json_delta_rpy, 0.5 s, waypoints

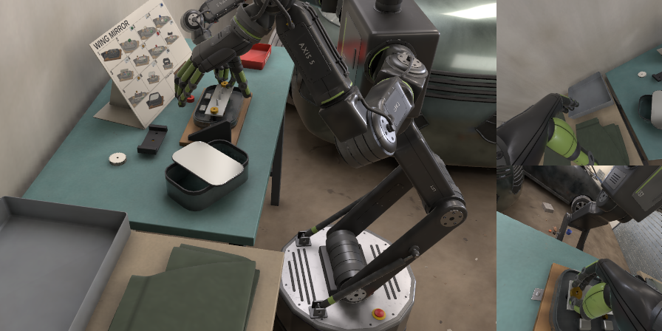R 420 -298 897, 0 1 -100, -83 55 1, 16, tips 17 31 124, 25 61 126, 6 64 126, -10 41 60, -21 40 54. L 460 382 1272, 0 0 -100, -100 0 0, 96, tips 15 12 123, 21 -106 124, 4 -106 125, -13 -107 122, -28 -104 102. Base. Camera 467 1227 1791, -7 -77 -63, -100 8 1

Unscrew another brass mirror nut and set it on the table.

{"right": {"position": {"x": 0.4, "y": 0.3, "z": 1.3}, "rotation": {"roll": 0.3, "pitch": -0.2, "yaw": 60.0}, "grip": 0.01, "thumb": {"thumb_x": -0.3, "thumb_y": 20.0, "thumb_z": -7.0}, "index": {"index_x": -2.5, "index_y": -11.8, "index_z": -3.9}, "middle": {"middle_x": -0.4, "middle_y": -11.5, "middle_z": -4.5}, "ring": {"ring_x": -0.2, "ring_y": 1.7, "ring_z": -3.6}, "little": {"little_x": -0.4, "little_y": 1.8, "little_z": -3.2}}, "left": {"position": {"x": -0.5, "y": 0.2, "z": 0.2}, "rotation": {"roll": 0.0, "pitch": -0.1, "yaw": 0.0}}, "base": {"forward": -0.1, "left": 0.0, "turn_left": 0.0}}
